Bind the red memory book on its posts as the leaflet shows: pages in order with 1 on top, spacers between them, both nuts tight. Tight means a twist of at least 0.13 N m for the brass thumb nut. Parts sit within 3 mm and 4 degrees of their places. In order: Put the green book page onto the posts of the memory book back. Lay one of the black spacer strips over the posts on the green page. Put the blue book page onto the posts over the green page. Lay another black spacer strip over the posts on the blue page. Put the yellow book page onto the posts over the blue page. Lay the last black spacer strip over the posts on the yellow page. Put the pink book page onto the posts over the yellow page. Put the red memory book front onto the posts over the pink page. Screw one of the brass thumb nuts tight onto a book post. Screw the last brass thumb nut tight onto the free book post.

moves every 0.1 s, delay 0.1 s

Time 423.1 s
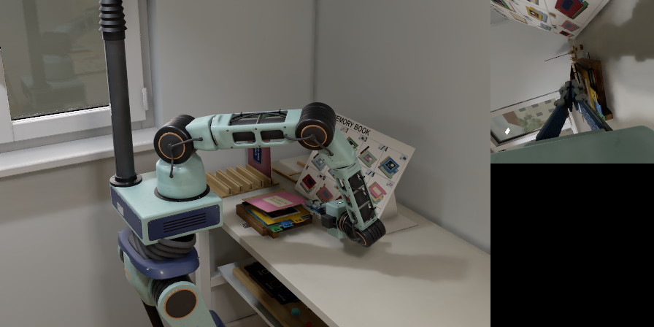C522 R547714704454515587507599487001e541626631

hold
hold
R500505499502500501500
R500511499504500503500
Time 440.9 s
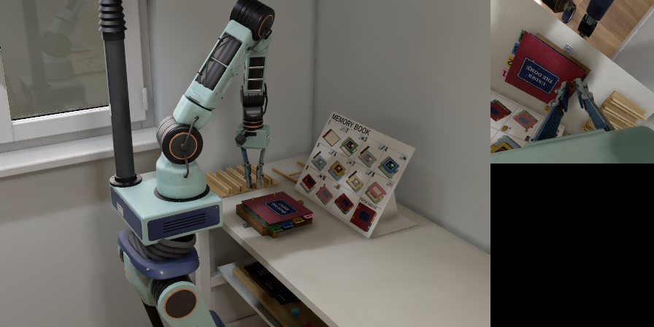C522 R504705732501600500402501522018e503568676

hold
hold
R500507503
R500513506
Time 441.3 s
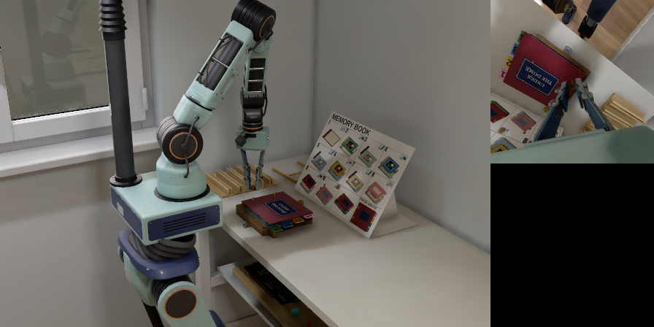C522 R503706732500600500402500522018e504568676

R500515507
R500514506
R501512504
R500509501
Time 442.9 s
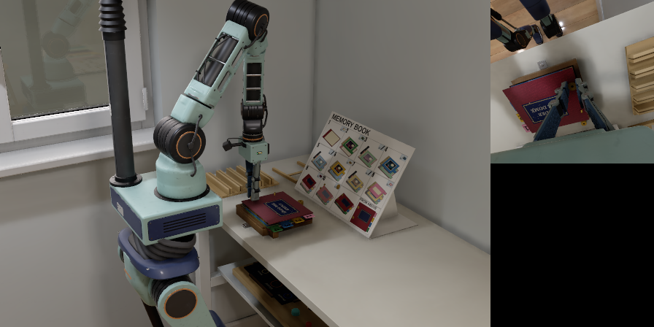C522 R503716735500600500462500593018e500571689

R499501500500519500500
R499501500499521500500
R499501500499534500500
R499501500500549500500
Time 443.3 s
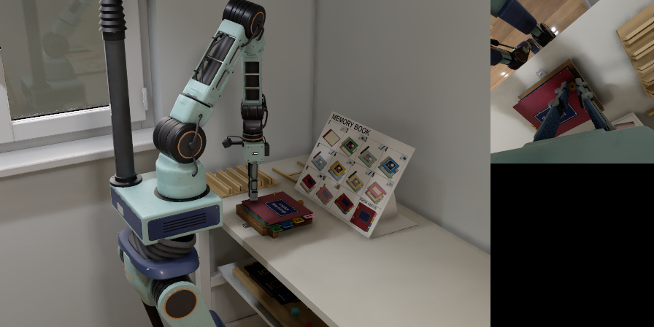C522 R503716735500600500491500600018e497570691

R499502500500555499500e481497514
R499502500499553499500
R499501500499541500500
R499501500500527500500
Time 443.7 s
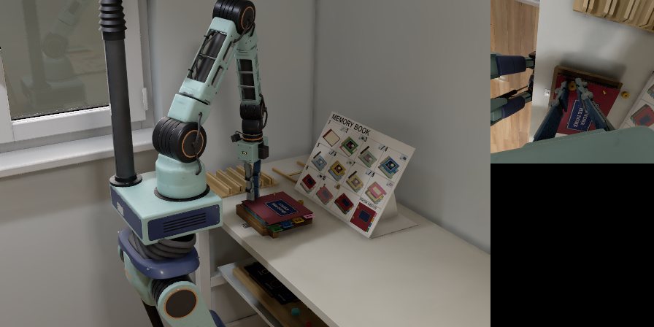C522 R503716735501600500563500578018e490569695

R499501500500519500500
R499501500500518500500
R499501500500519500500
R499501500500521500500
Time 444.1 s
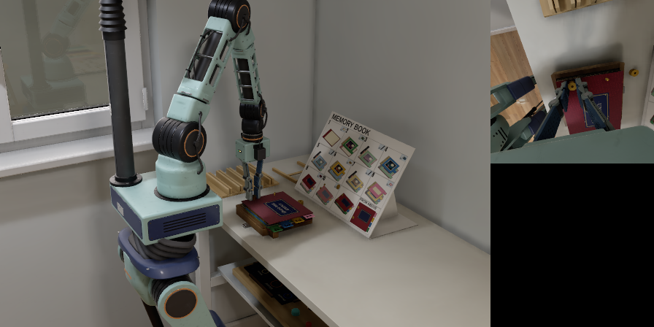C522 R503716735501600500586499551018e488568697

R499501500500534500500
R499502500500548500500
R499502500500555500500
R499501500499554500500
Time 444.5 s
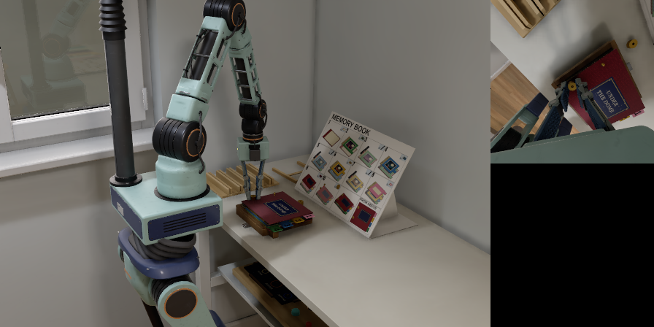C522 R504716735500600500600500502018e484568699

R499501500499541500500
R498501500500526500500
R498501500500520500500
R499501500500518500500e491502506
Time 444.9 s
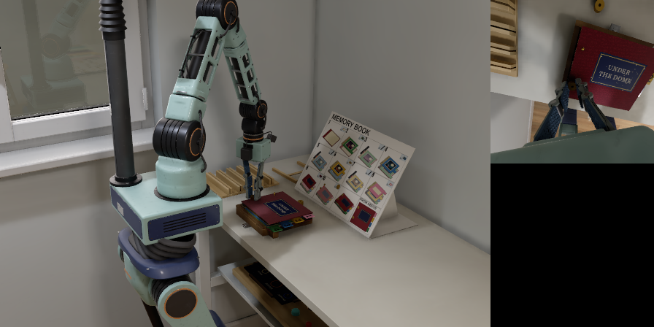C522 R504716735500600500582500443018e479568702

R499501500500518500500
R499501500500521500500
R499501500500534500500
R499501500499548500500
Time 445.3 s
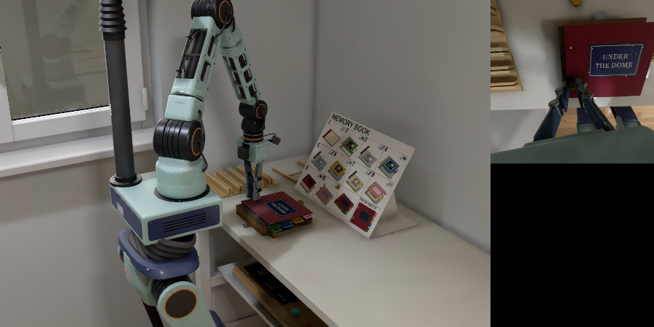C522 R504716735500600500562500421018e476569704

R499502500499555499500
R499502500499556499500
R500502500500556500500
R500501500500553500500
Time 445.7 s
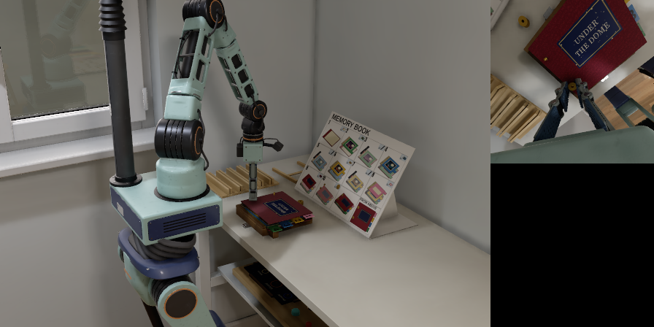C522 R504716735500600500488500401018e469570708

R500501500499540499500
R500501501499526499500
R500501501500520500500
R500501500500518500500
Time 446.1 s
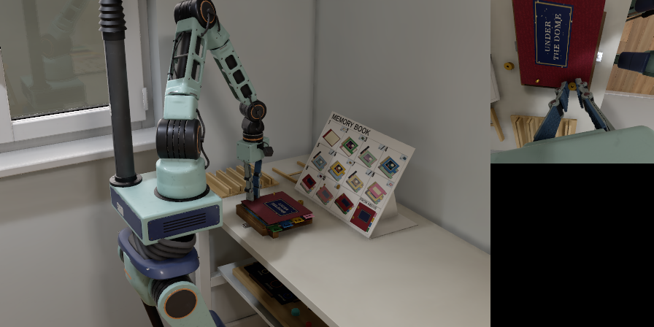C522 R504716735500600500432500426018e464571711

R500501500500518500500
R500501500500521500500
R500501500500534500500
R499501500500548499500
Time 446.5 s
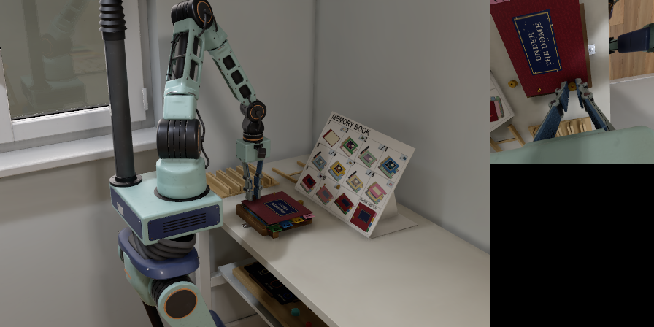C522 R504716734500600500413500450018e462572713

R499501500499554499500
R499501500499555500500e478513514
R500501500499556500500
R500501500499553500500
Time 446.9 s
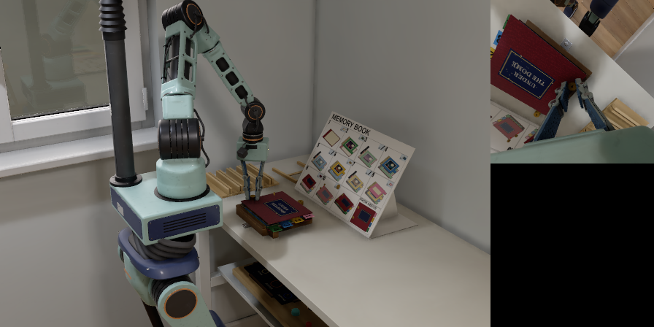C522 R503716734500600500403500526018e454576717

R500501500499539499500
R500501500500525499500
R500501500500520500500
R500501500500518500500
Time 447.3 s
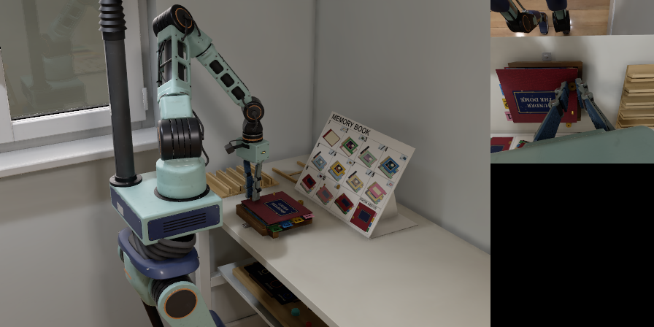C522 R503716734500600500433500574018e448580721

R500501500499518500500
R500501500499517500500
R500501500500510500500
hold
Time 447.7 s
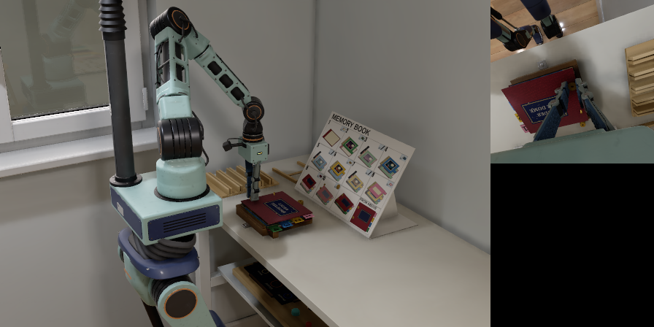C522 R503716734500600500460500591018e445582722

hold
R500501500500476500511
R500501501500453500500e512491494
R500500501500444500500
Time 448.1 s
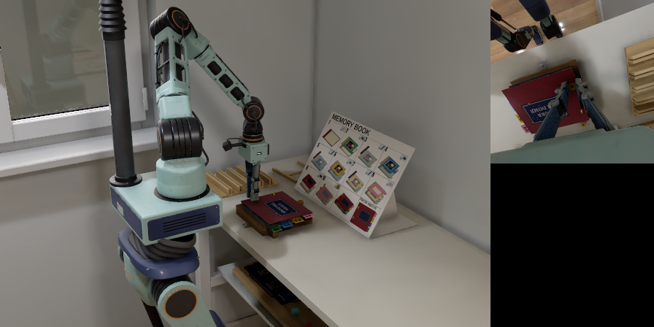C522 R503716734500600500450500587018e446581722

R501500500501444500500
R501500500501445501500
R500499500500445501500
R499499500500445500500
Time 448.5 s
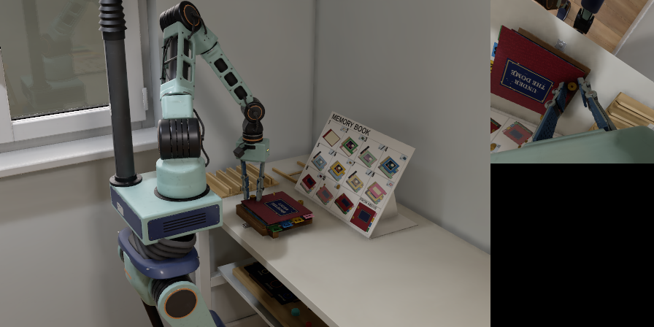C522 R503716735500600500402500520029e454576717

R500500500501445500500
R501500500501444501500
R500500500500444501500
R500500500500445500500e514495491
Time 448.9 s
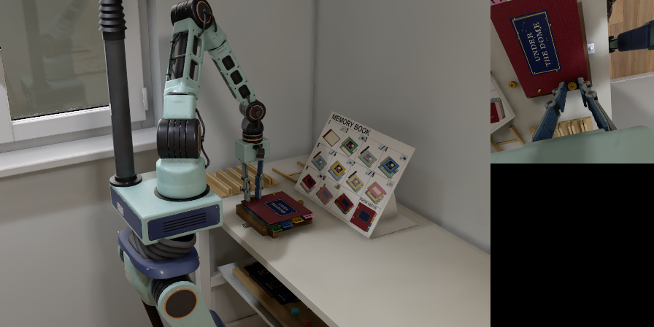C522 R503716735500600500421500439029e463572712

R500500500500445500500
R500500499500445501500
R500500499500445501500
R500500500500445501500
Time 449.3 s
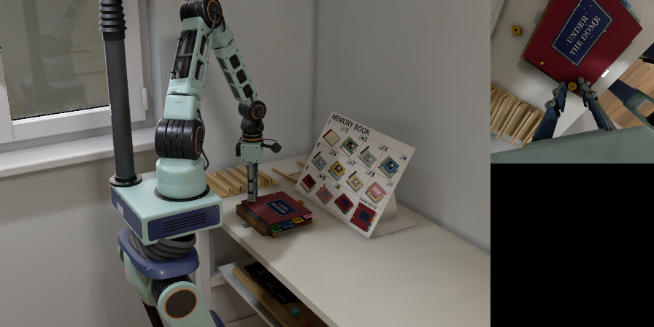C522 R503716735500600500493500400029e470570708

R500500500501445501500
R500500500501445501500
R500500499500444501500
R500500500500445500500
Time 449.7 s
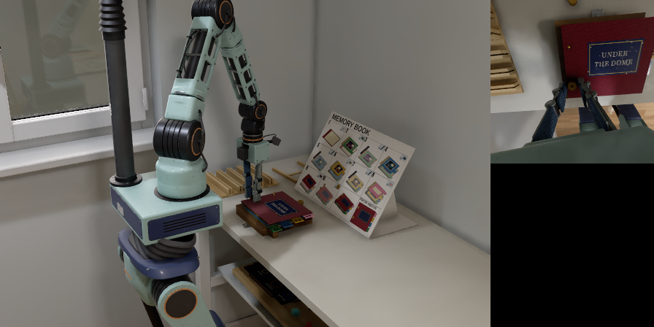C522 R503716735500600500570500429029e477568703

R501500500500445500500
R500500500500445501500
R500500500500445501500
R500500500500445500500
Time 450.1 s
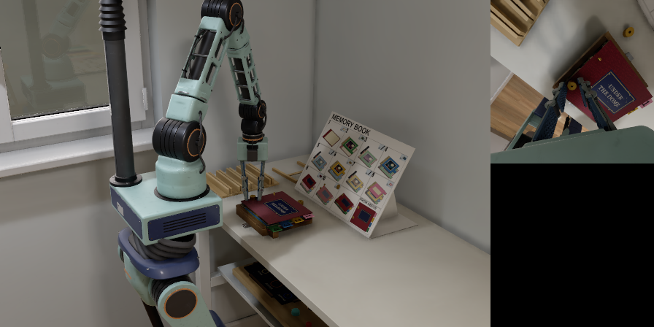C522 R503716735500600500600500506029e484568699

R500500500500445501500e512501492
R500500500500445501500
R501500500500445501500
R500500499500445501500
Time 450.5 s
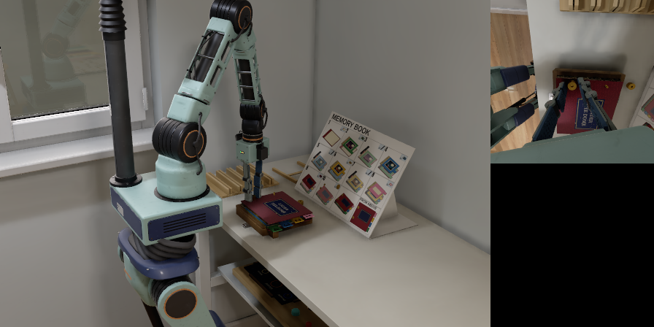C522 R503716735500600500562500579029e490569696

R500500500501446501500
R500500500501445500500
R500500500500445500500
R500500500500445501500
